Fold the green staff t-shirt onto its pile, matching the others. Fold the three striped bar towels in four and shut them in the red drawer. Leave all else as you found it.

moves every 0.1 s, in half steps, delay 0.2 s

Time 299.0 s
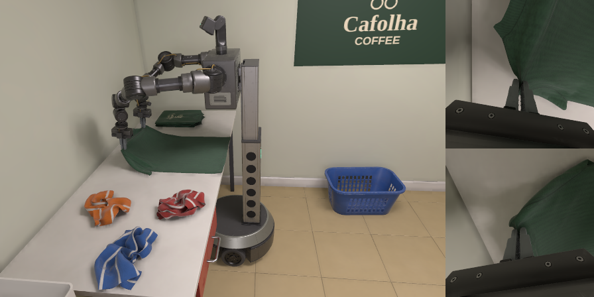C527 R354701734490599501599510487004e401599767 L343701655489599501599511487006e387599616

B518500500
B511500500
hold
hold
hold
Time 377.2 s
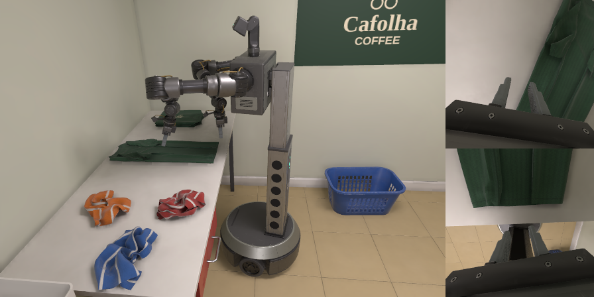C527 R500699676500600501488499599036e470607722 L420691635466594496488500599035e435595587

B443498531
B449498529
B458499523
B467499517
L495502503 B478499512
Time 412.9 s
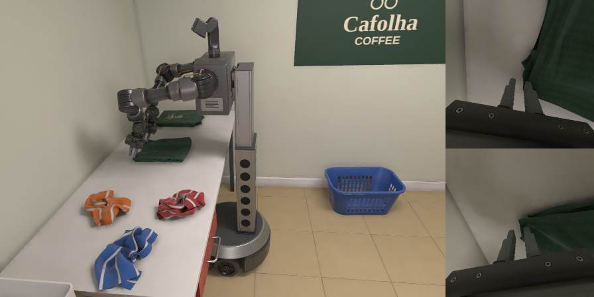C527 R358721723463593505592537487018e401617765 L350721669463593505592537487018e379616618

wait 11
R500498500
hold
R500494500500500497503 L500494500500500497503
R499478498501500494500 L499478498500502493500
R497462500500500490507 L497462500497502490508
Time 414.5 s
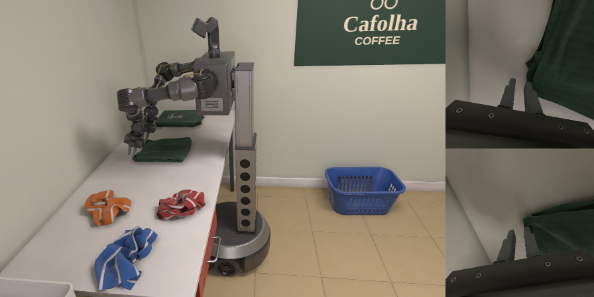C527 R358720723464593505592537487018e400616765 L350720669464593505592537487018e379615618

R497450500498498487500 L498450501497500485500
R500448500498492484500 L501448502497500482500
R507456503499482488500 L500454500498500484500
R512466504500474493503 L503462500498500487504
R519472506501470494500 L504468499497500490500
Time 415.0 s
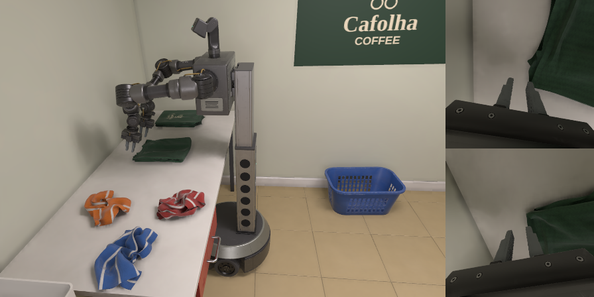C527 R357710723472596504596528490025e400608766 L349710669474596504595527486026e378606617

R525474507501470494500e505464524 L506468501497500490500
R535476512502470496500 L507470500499500488500e500472503
R542478514502470496500 L510472500499500488505
R550480516501468494500 L510476497497500490500
R557482518499468496504 L513480498497500490500
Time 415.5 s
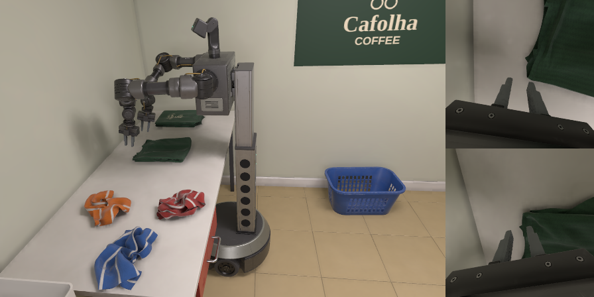C527 R364703725476597498596524515028e402600773 L351702669483599503597517485035e378600618

R565486522499470496500 L513482498499500488500
R573488524502470496505 L516484498499500488505
R582490525501470494500 L518488497497500490500
R587492526501470494500 L519490496497500490500
R586496527501474494500e524492544 L522494497499500491500
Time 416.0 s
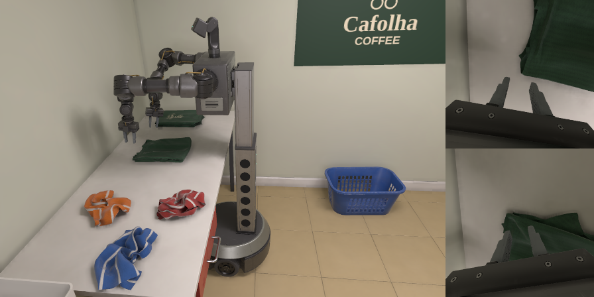C527 R382699731482598493588520543033e407595785 L355697668494600501599507485040e378597618

R576498524500476497500e519490530 L519496496499500491500
R560500519500482497500e516494526 L518498497
R541500513500488497500 L510498497499500496503
R522498507 L504498499
hold
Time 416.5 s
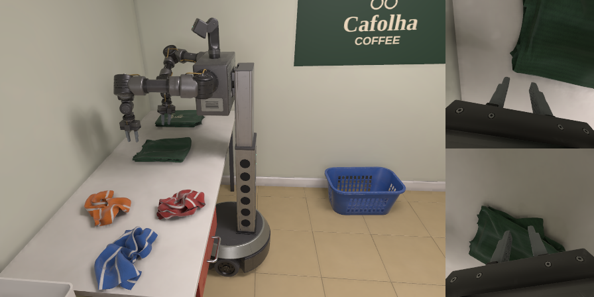C527 R398698736485598490580518558033e411594793 L359696668499600500599501485040e378596617

hold
hold
hold
hold
R504500499499504498500
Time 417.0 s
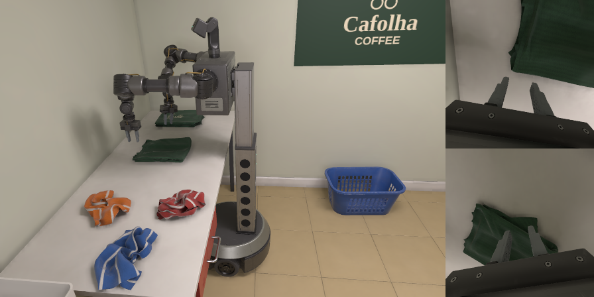C527 R400698737486599490579517559033e412594794 L359696668500600500599500485043e378596618

R507500500495510496503
R513502501491516494500
R516504501490520493500
R519508499487522492500
R518510497487524492500
R516514498486524490500
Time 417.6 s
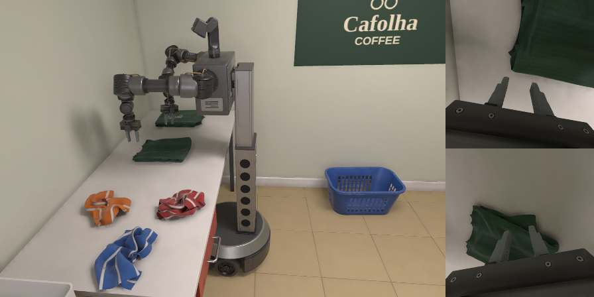C527 R402699737489598486586517548036e415596798 L359696668500600500599500485043e378596618

R515516497486524490503
R513518498486526490500
R513520498486526490505
R512524499487526489500
R510528497486524490500
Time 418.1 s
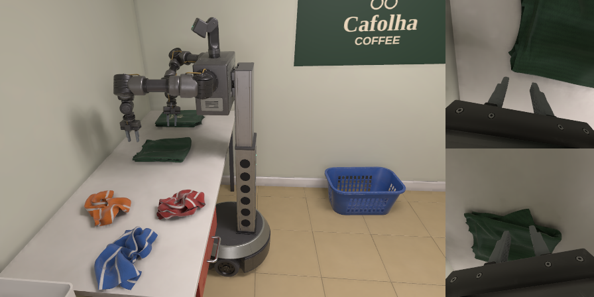C527 R406703736493597476596514526041e420603805 L359696668500600500599500485043e378596618

R508530497487524492500
R508532497486526490500e520530518
R505534497486526490500e519534513
R505536497486526490503
R503538498487524492500
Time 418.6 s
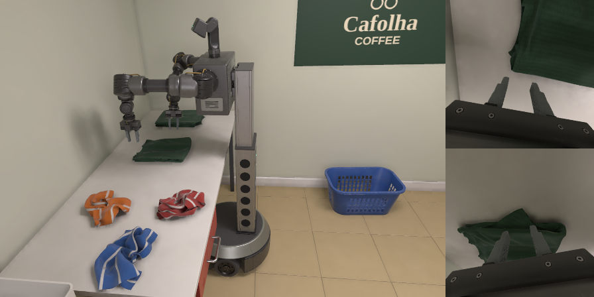C527 R408711735495593465600506501041e425611810 L359696668500600500599500485043e378596618

R502540496487522492500
R500550493491514494500
R499558491
R500552493 L502500499
R499538496
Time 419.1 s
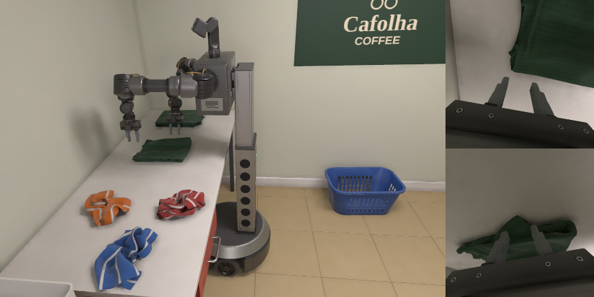C527 R409721734494591458599500486044e429622811 L359696668500600500599500485043e378596618

R502518499
hold
R502504499
hold
hold
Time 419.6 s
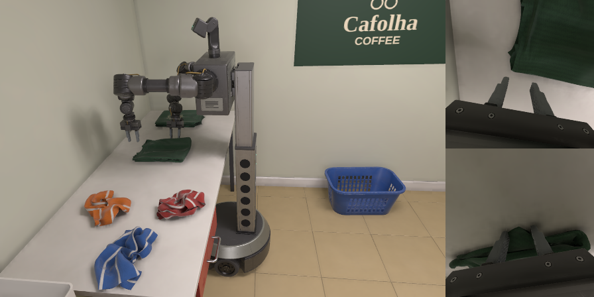C527 R409727734494590458599500486044e429626810 L359696668500600500599500485043e378596618

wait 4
R502504499500500500494
hold
hold
hold
R502504499500500500494
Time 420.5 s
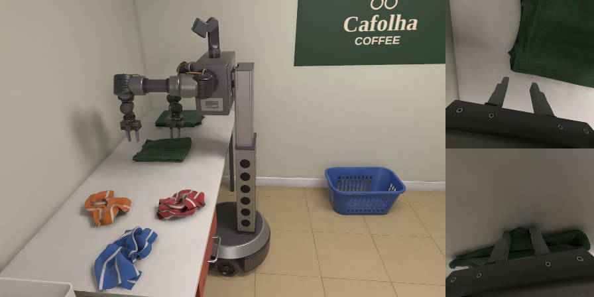C527 R409727734494591458599500486038e429626810 L359696668500600500599500485043e378596618

hold
hold
hold
R500504500500500500495
hold
hold
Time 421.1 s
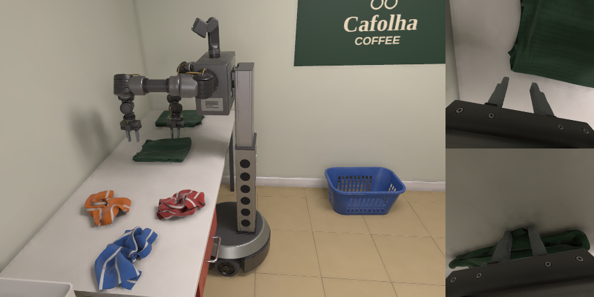C527 R409727734494590458599500486028e429626810 L359696668500600500599500485043e378596618

hold
R499504498501500502493
Re494498495
R499504498
hold
R499504498500500500495
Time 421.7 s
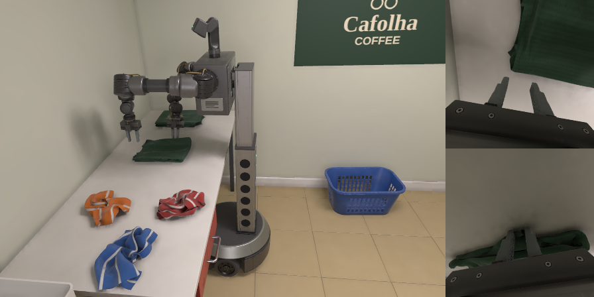C527 R409727734494591458599500486021e428625809 L359696668500600500599500485043e378596618

hold
hold
hold
R494504499500500500494
hold
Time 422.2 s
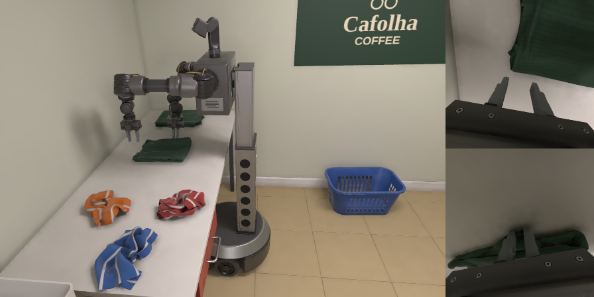C527 R409727734494591458599500486017e428625809 L359696668500600500599500485043e378596618

hold
hold
R497504500501502502497
hold
hold
hold
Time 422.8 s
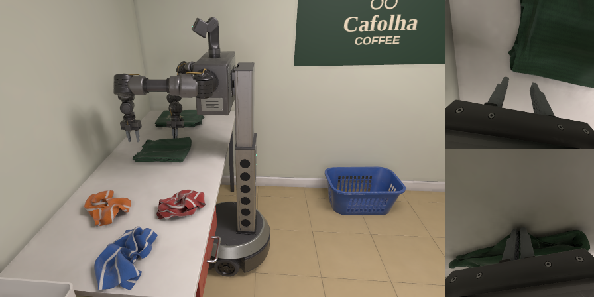C527 R409727734494591459599500485005e428625809 L359696668500600500599500485043e378596618

R499504498500500500495
hold
hold
hold
hold
hold
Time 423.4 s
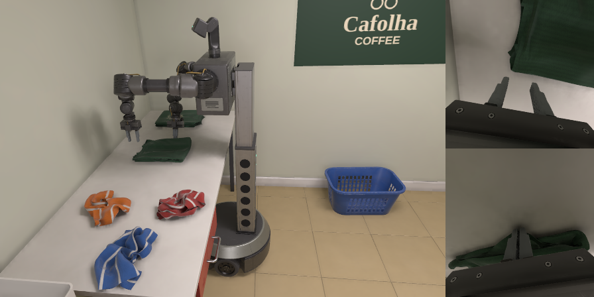C527 R409727734494591459599500485002e428625809 L359696668500600500599500485043e378596618

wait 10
R498498497496500501500
R499492496494500502500
R504484492490500503500
R508480487488500504500
R512486482487500502500
R515492477488500501500
